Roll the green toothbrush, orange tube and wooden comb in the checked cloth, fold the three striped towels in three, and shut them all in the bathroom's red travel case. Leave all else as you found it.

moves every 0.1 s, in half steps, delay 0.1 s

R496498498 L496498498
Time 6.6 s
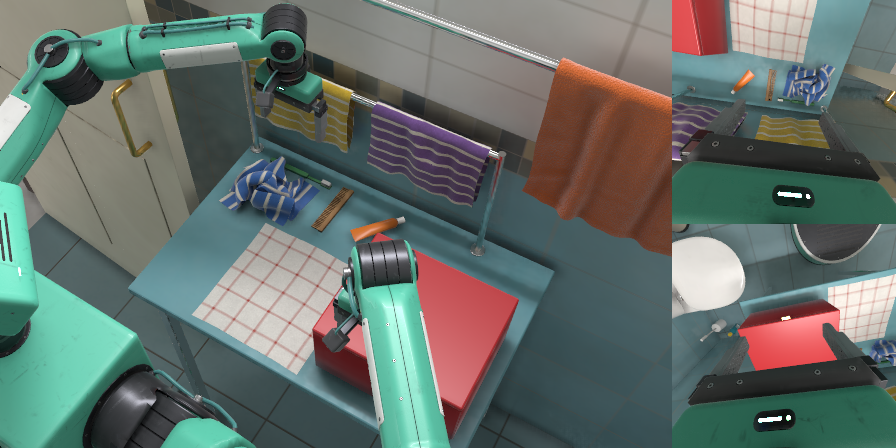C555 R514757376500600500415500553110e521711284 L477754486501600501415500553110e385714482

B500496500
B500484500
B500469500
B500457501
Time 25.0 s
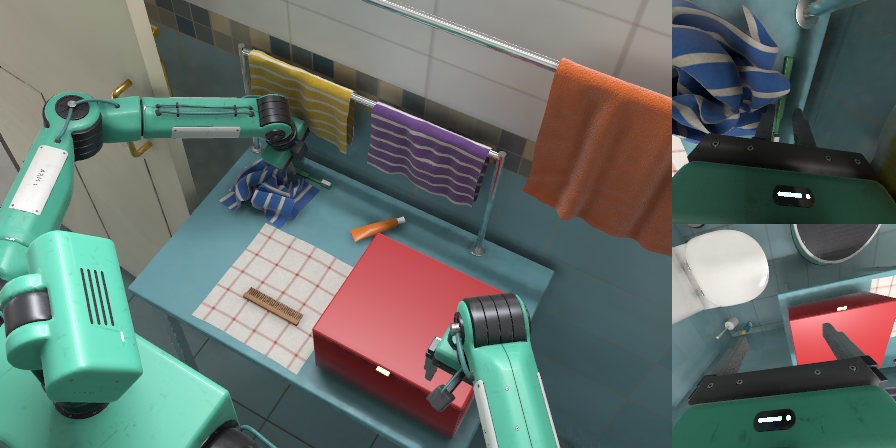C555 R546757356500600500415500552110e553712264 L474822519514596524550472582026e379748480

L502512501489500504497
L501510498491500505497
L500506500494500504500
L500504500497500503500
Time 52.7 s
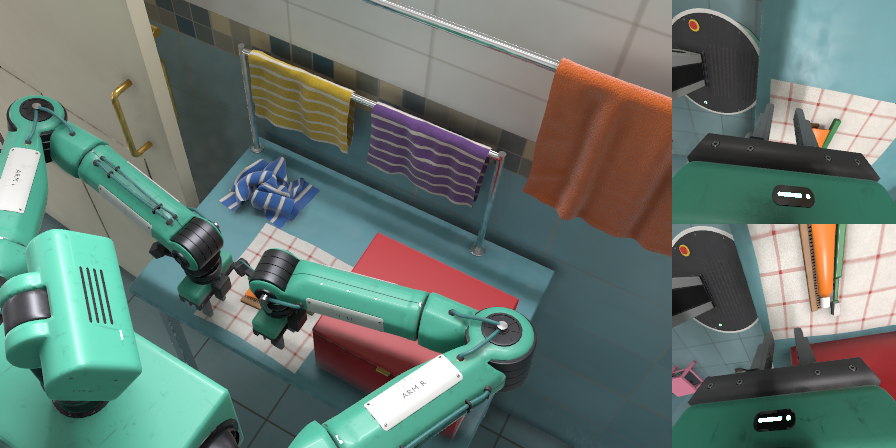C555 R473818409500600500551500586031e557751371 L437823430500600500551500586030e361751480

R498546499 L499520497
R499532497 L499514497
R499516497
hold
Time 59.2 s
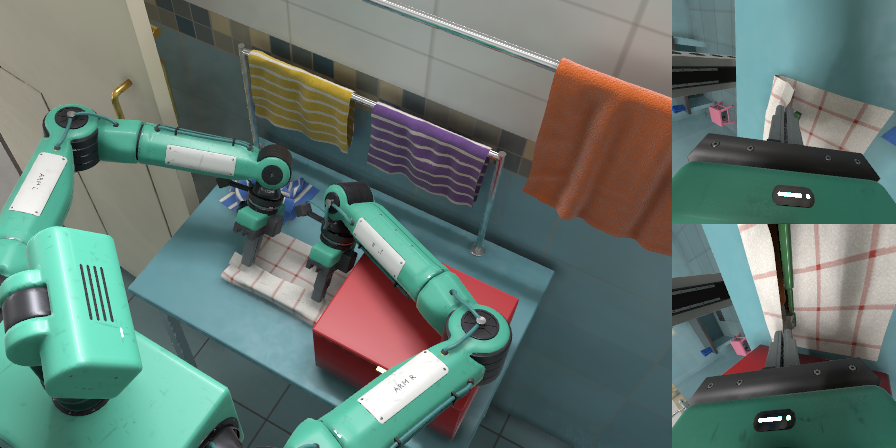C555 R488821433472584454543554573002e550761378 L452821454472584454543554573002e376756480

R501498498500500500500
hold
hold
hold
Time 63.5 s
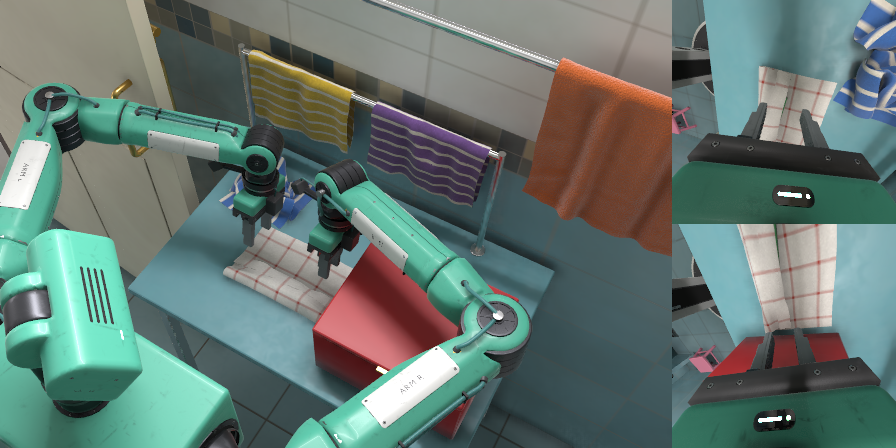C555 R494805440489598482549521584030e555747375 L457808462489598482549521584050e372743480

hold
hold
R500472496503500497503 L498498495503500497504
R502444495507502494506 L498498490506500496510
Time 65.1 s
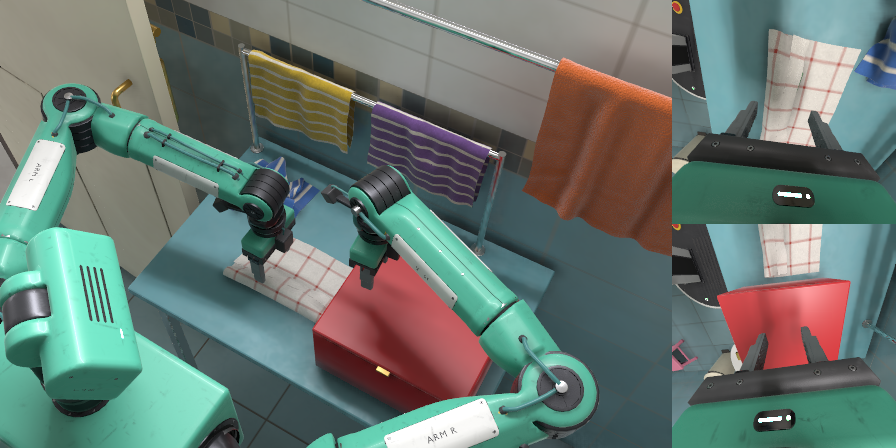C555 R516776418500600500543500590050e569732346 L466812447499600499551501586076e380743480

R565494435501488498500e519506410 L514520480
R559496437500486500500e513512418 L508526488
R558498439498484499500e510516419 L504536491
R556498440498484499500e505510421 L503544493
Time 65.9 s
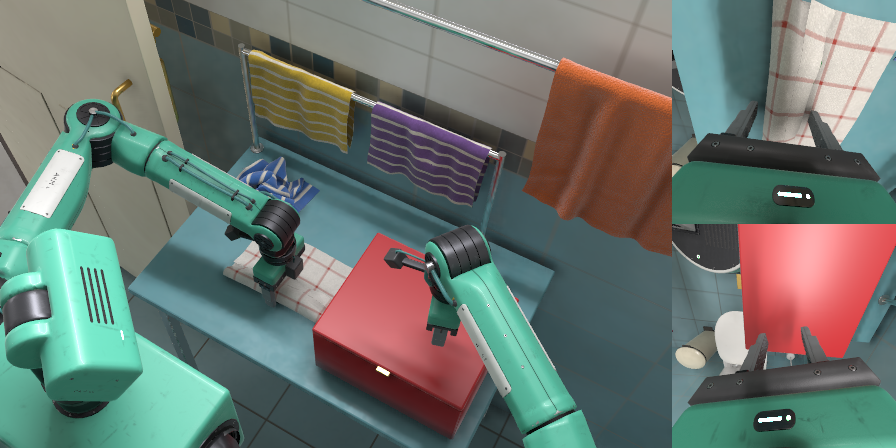C555 R542775393500600500523500597050e574737308 L470827442500600500551500586076e387752479

R509498489 L497510501e503506499
Le500504500
hold
hold
R498498499
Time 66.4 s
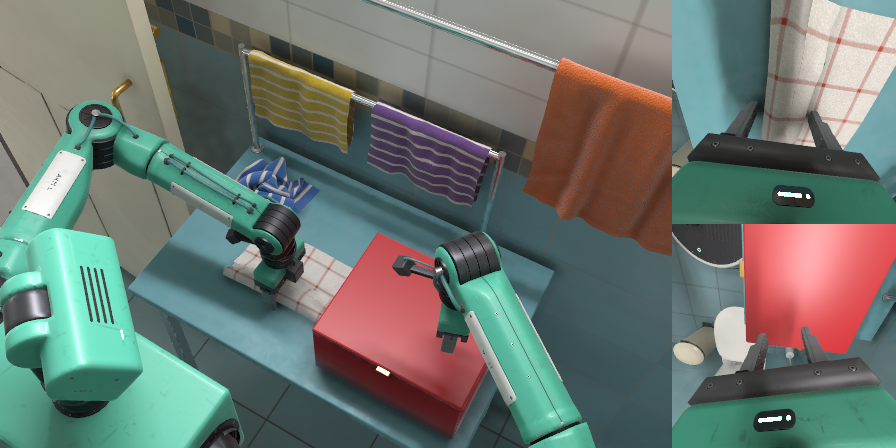C555 R544775391500600500521500598050e574737304 L470829442500600500551500586076e387753478

hold
L498498499501500498497
hold
L496500498500500500497
hold
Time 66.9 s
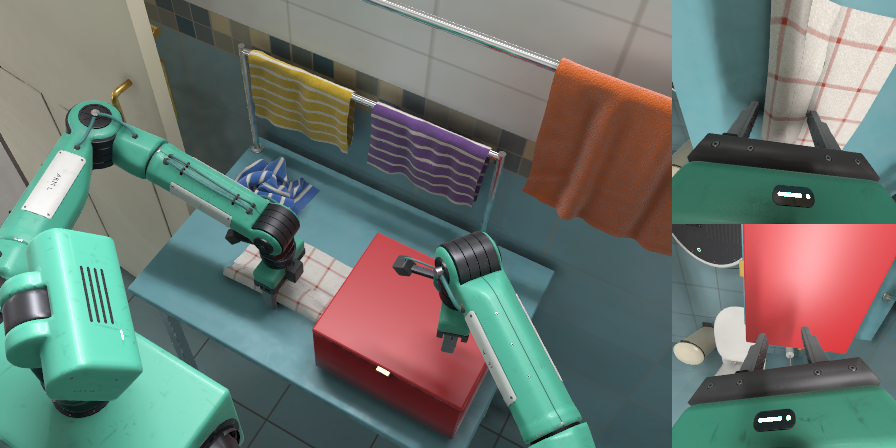C555 R544775391500600500521500598050e574737304 L470829442500600500551500586069e387753478

L498498499500500500497
hold
L498498499500500500497
hold
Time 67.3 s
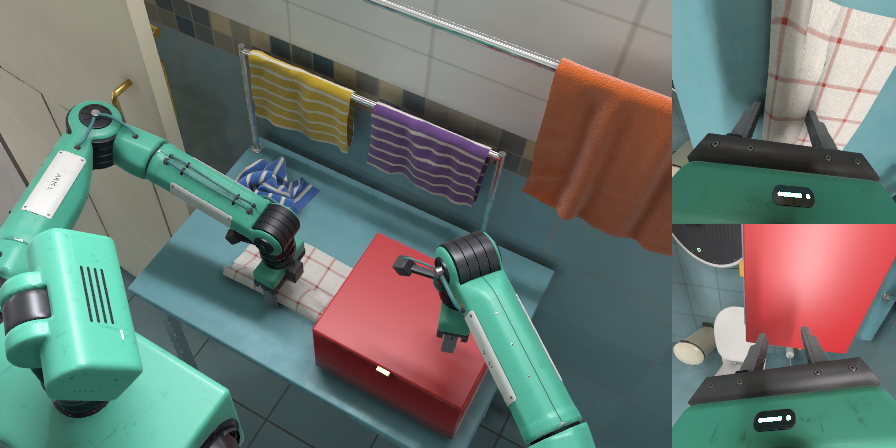C555 R544775391500600500521500598050e574737304 L470829442500600500551500586063e387753478

L498498499500500500497
hold
L497498501500500500497
hold
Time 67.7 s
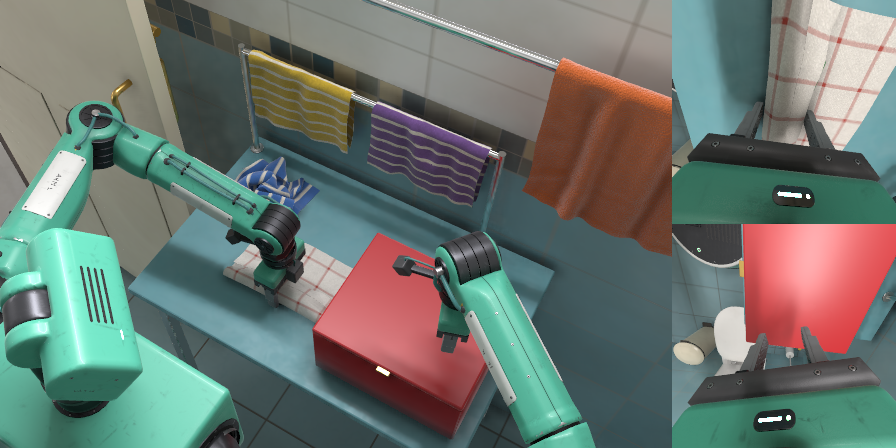C555 R544775391500600500521500598050e574737304 L470829442500600500551500586057e387753478

L498500499501500498497
hold
L496498498500500500497
hold
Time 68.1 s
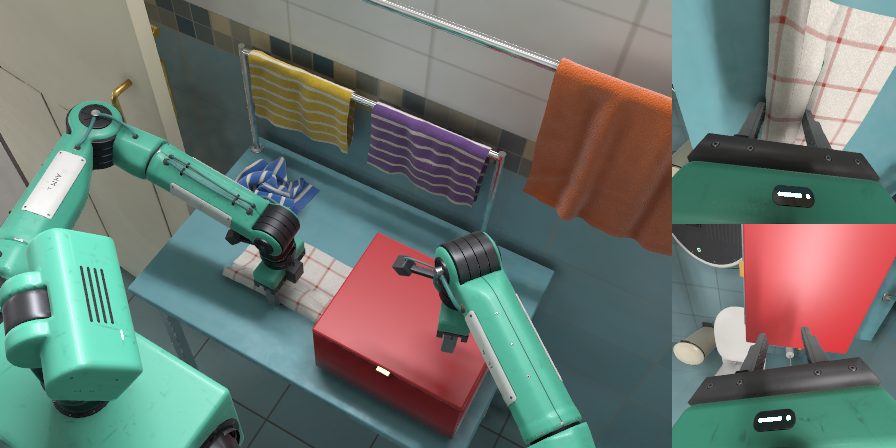C555 R544775391500600500521500598050e574737304 L470829442500600500551500586051e387753478

L498498499500500500497
hold
L498498499500500500497
hold
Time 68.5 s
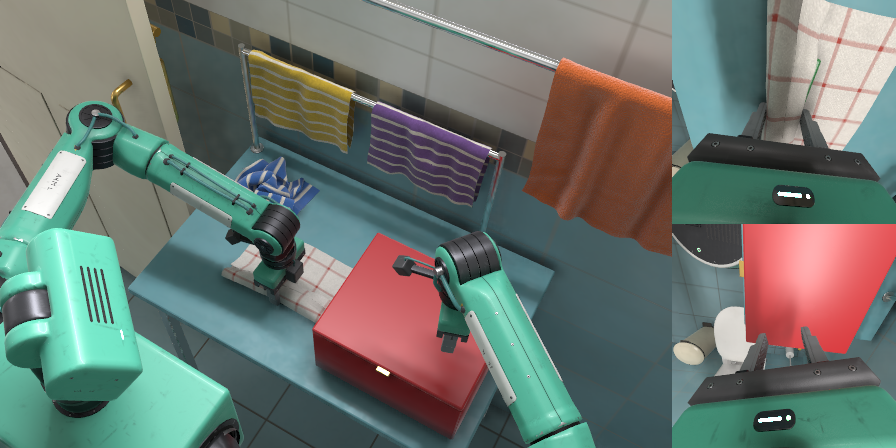C555 R544775391500600500521500598050e574737304 L470829442500600500551500586046e387753478

L497498501500500500497
hold
L498498499500500500497
hold
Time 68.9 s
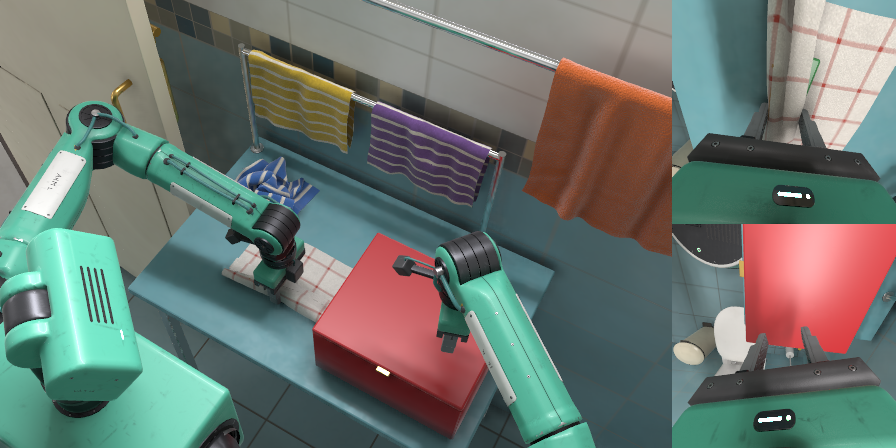C555 R544775391500600500521500598050e574737304 L470829442500600500551500586044e387753478

hold
hold
hold
L496496498495500502500
L496494498489500506500
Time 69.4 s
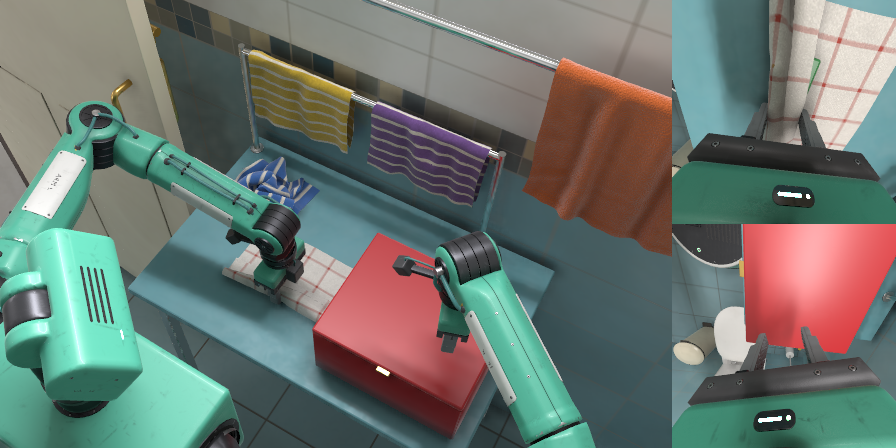C555 R544775391500600500521500598050e574737304 L470829442500600500551500586044e387753478

L496494498484500510500
L496492498479500512500
L496490498476500513500
L496490498476500513500
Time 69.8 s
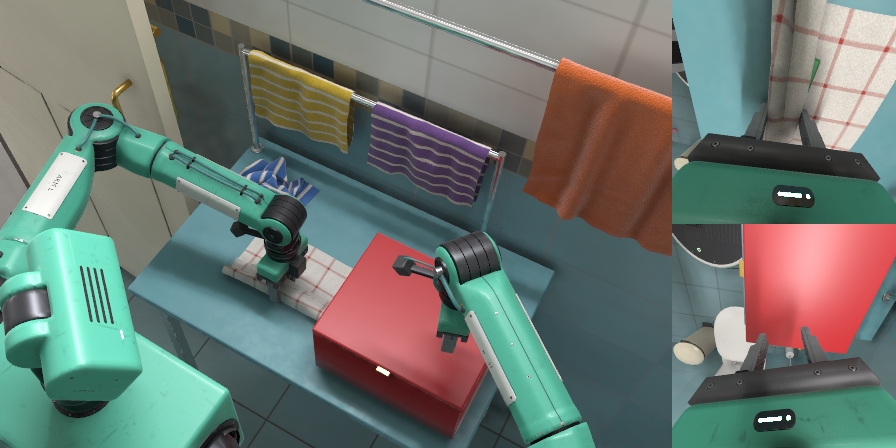C555 R544775391500600500521500598050e574737304 L470828442493599488550514585044e388754478

L497492497478500514500
L497492497478500514500e515508496
L497492497478500514500
L496490498478500514500
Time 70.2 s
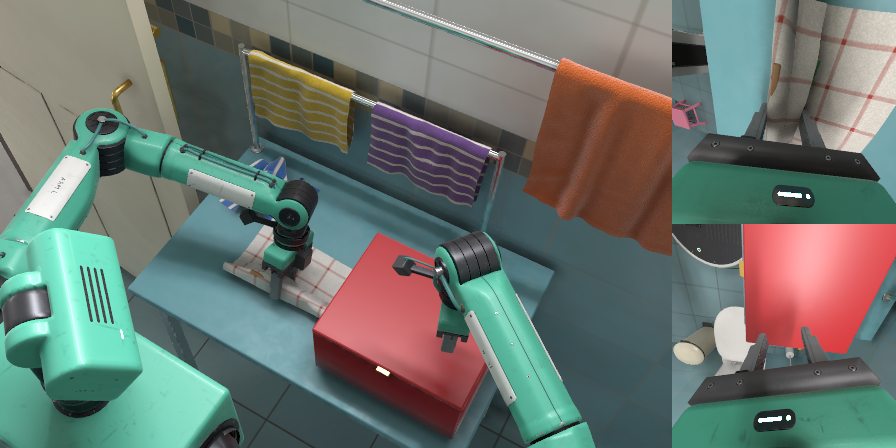C555 R544775391500600500521500598050e574737304 L469826442482594471548534581043e390756477

L496492498476500513500
L496492498476500513500
L496492498478500514500
L497492497478500514500
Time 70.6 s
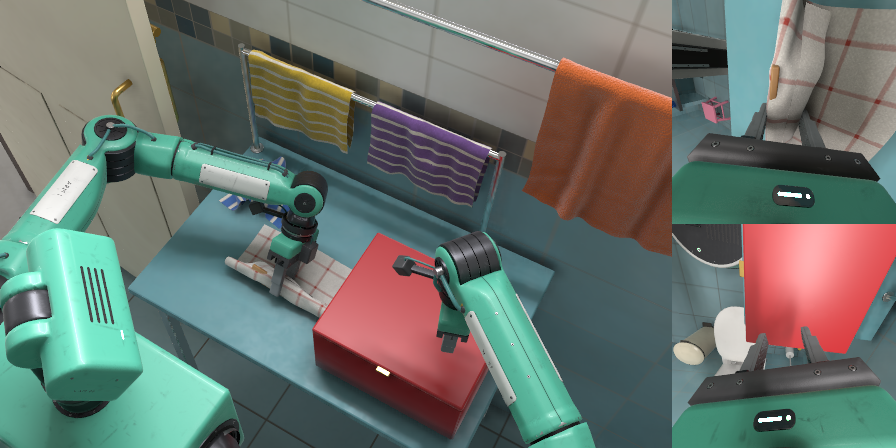C555 R544775391500600500521500598050e574737304 L469825441473585455543552574043e393760476

L497494497478500514500
L496492498478500514500
L496492498476500513500e520514489
L497494497477500512500
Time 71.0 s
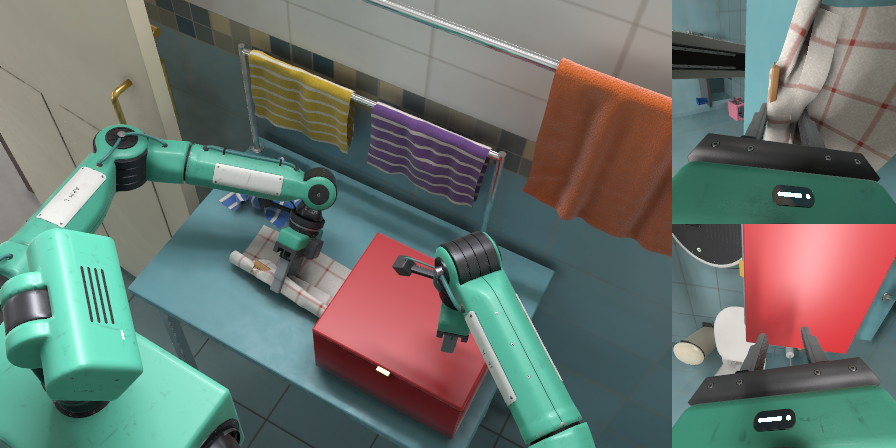C555 R544775391500600500521500598050e574737304 L469823441464573442536568563043e398764474

L497494497479500512500
L495494498478500514500
L496494498478500514500
L496494498478500514500
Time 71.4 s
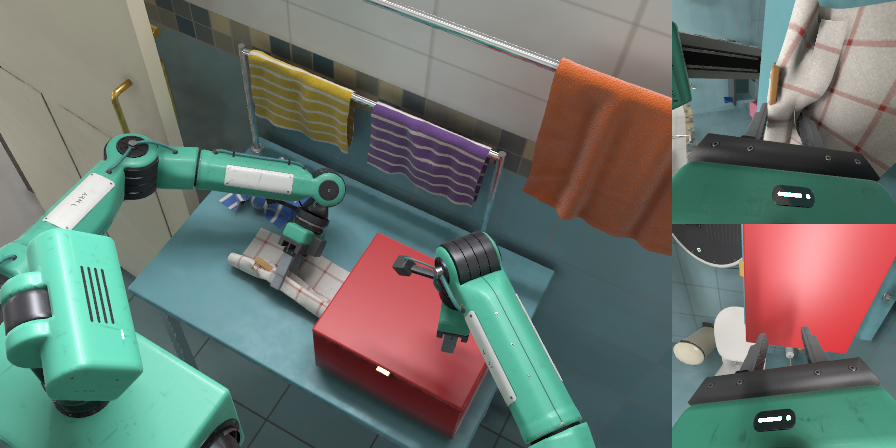C555 R544775391500600500521500598050e574737304 L469822441457558431529581551043e402768472

L497496497479500512500
L497496497482500511500
L496496498487500509500e522500490
L496498498491502505500e522486495
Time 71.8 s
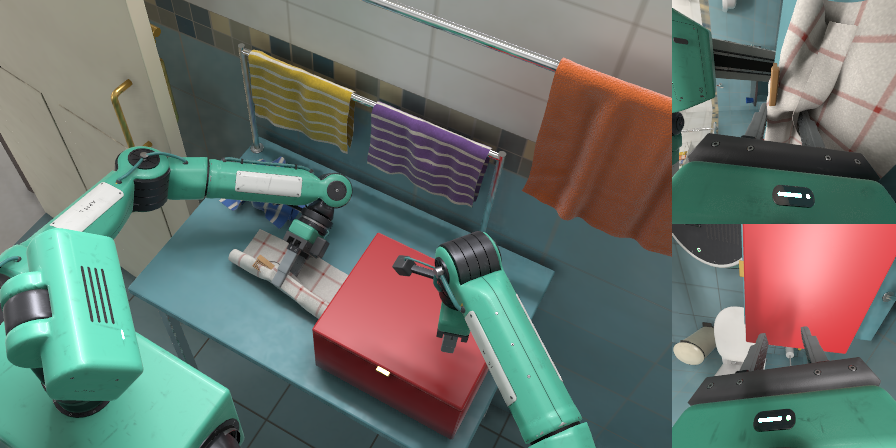C555 R544775391500600500521500598050e574737304 L469821440453542423520591537043e406773469

hold
hold
hold
hold
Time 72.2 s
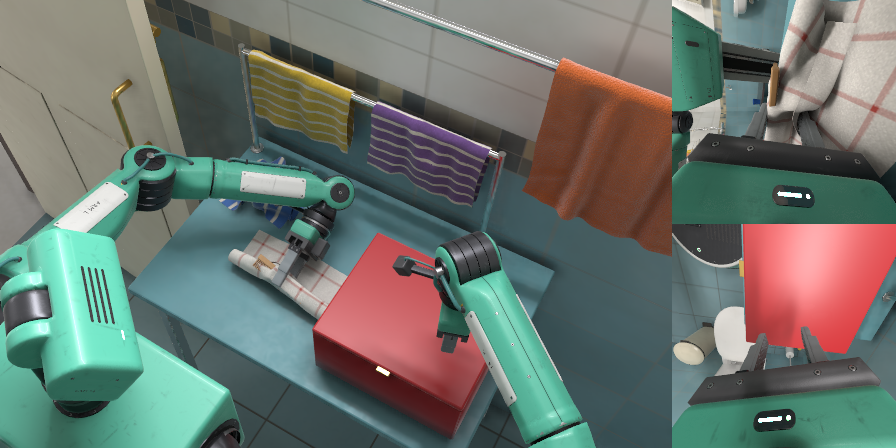C555 R544775391500600500521500598050e574737304 L468821440451538422519592533043e408772468

hold
hold
hold
hold
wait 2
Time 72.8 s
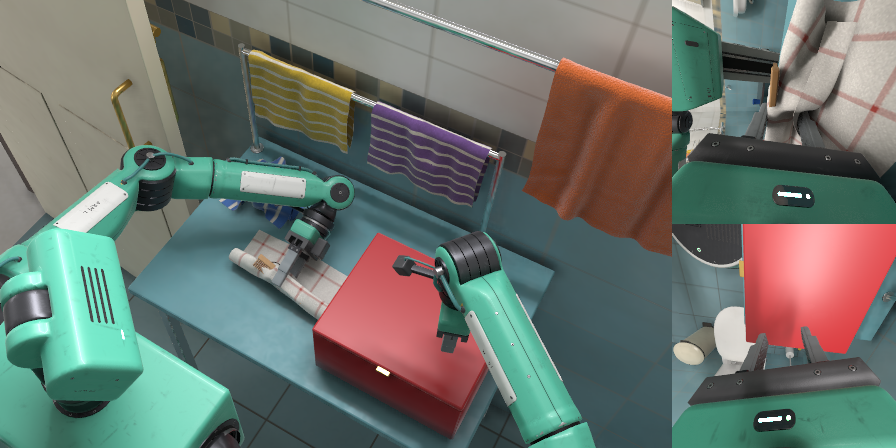C555 R544775391500600500521500598050e574737304 L469821440451538422519592533043e408771468

hold
hold
hold
hold
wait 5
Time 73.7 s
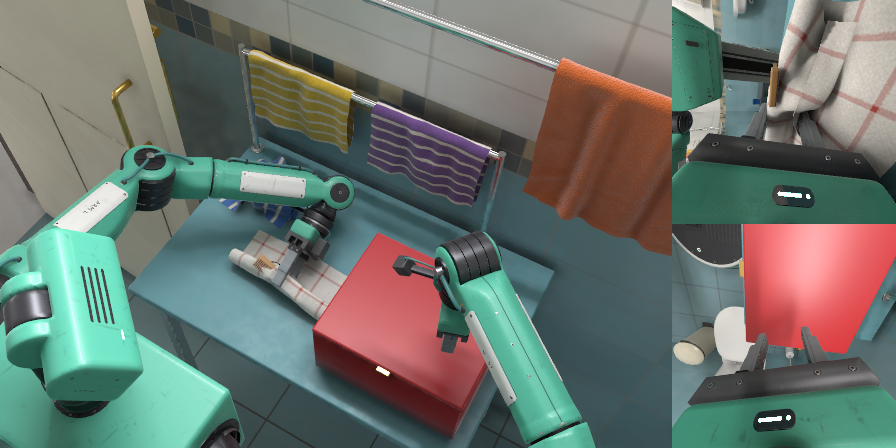C555 R544775391500600500521500598050e574737304 L469821440451538422519592533043e408771468

hold
hold
hold
hold
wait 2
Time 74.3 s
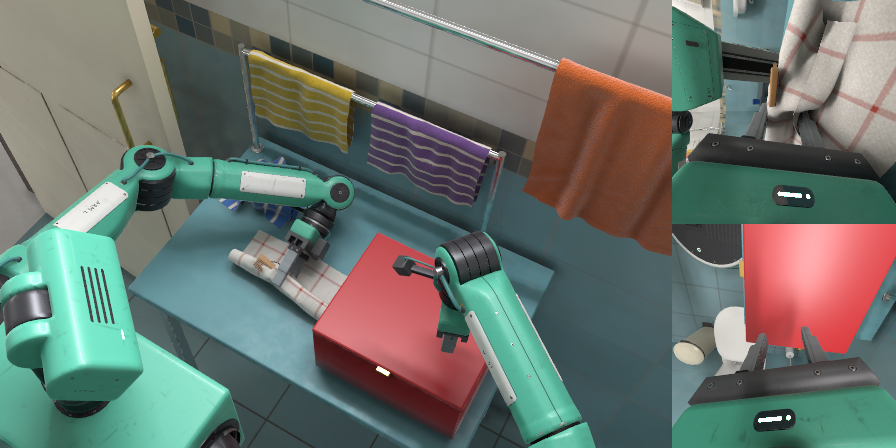C555 R544775391500600500521500598050e574737304 L469821440451538422519592533043e408771468

hold
hold
hold
hold
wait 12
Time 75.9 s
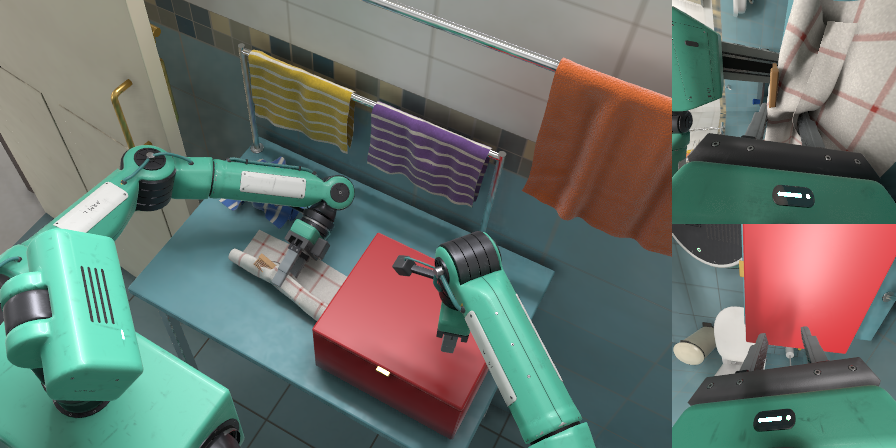C555 R544775391500600500521500598050e574737304 L469821440451538422519592533043e408771468

hold
hold
hold
hold
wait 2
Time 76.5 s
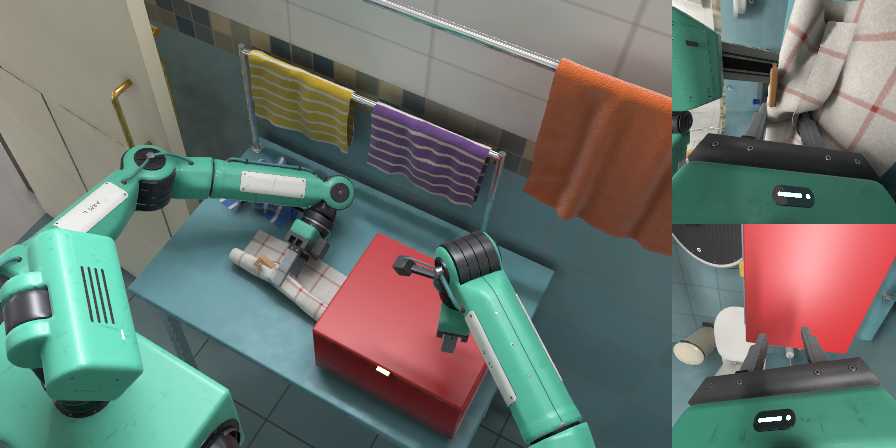C555 R544775391500600500521500598050e574737304 L469821440451538422519592533043e408771468

hold
hold
hold
hold
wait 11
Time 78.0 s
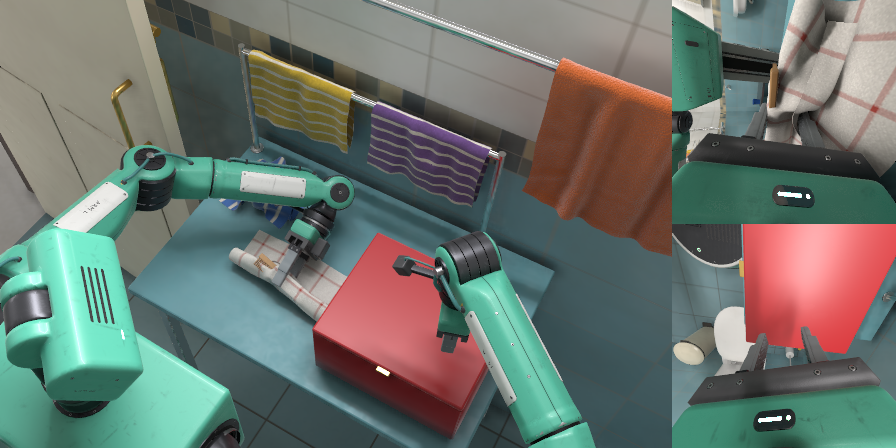C555 R544775391500600500521500598050e574737304 L469821440451538422519592533043e408771468

hold
L496496498
L496494498500500500508
L496494498
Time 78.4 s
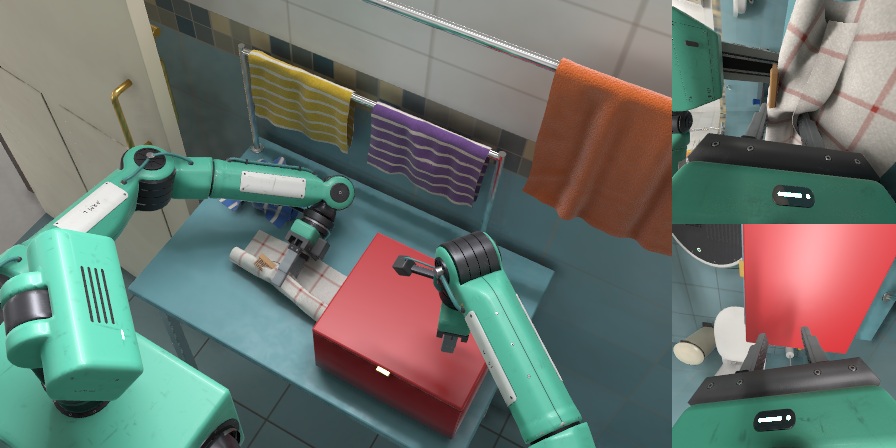C555 R544775391500600500521500598050e574737304 L468821440451538422519592533043e408771468

L496494498
hold
hold
hold
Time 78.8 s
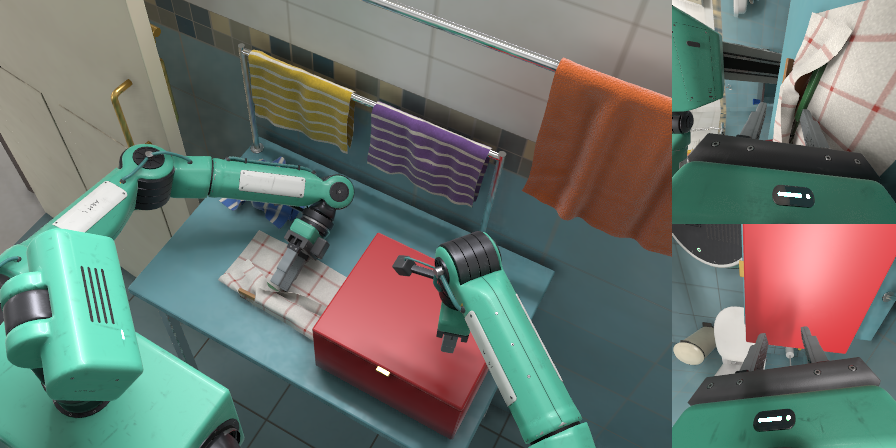C555 R544775391500600500521500598050e574737304 L468820440451538422519592533051e407771469

hold
hold
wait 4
L501496507e512490497
L507494514e522478495
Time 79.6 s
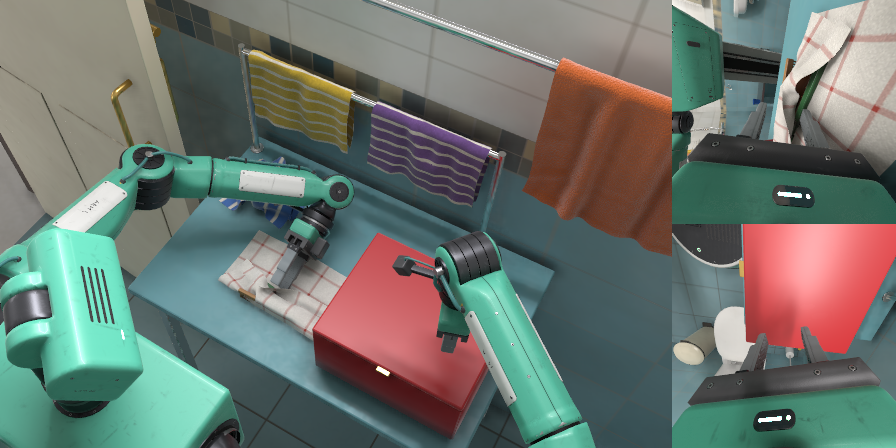C555 R544775391500600500521500598050e574737304 L468820440451538422519592533051e407771469

L512490521503498499500e527470494
L515486524505498498500e525468494
L511484525506500496500e524474495
L509482519509500495504
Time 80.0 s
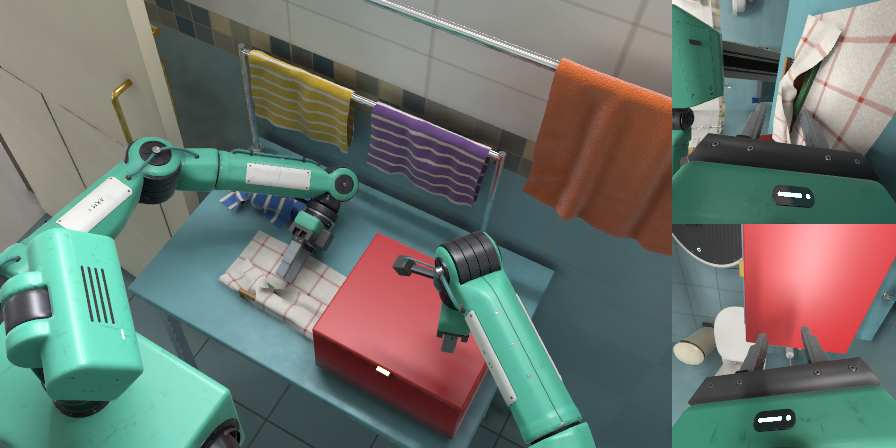C555 R544775391500600500521500598050e574737304 L471819444452540422519592535051e412765468

L508482517512500492500
L508478517517500488500
L507478514522500486500
L506476511527500484504
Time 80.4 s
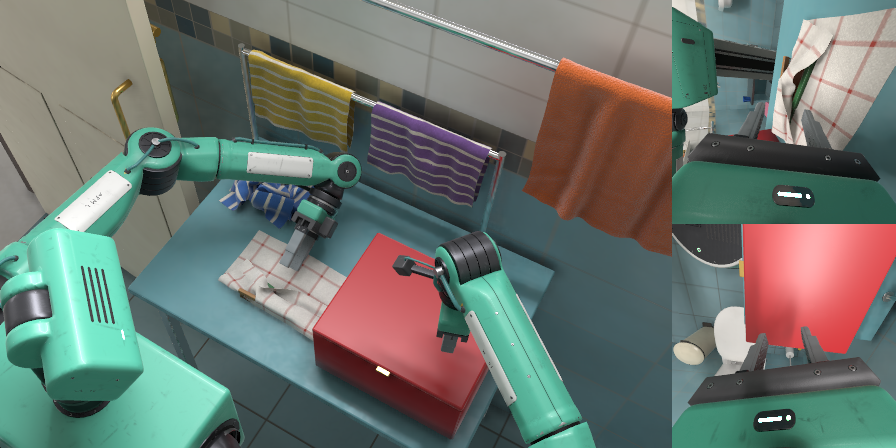C555 R544775391500600500521500598050e574737304 L474815449455549426524587543055e412759469

L503478508528500482500
L502480505527500484500e479454512
L498484504521500488500e485462509
L499488502515500491500
